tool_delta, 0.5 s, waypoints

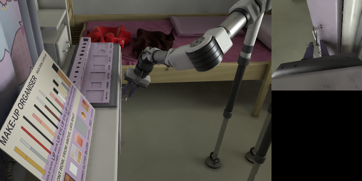R -27 761 1043, -46 89 -2, -89 -46 -3, 23. Base. Camera 804, 1 58 81, 100 -2 0

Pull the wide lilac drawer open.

R500499506500500500495
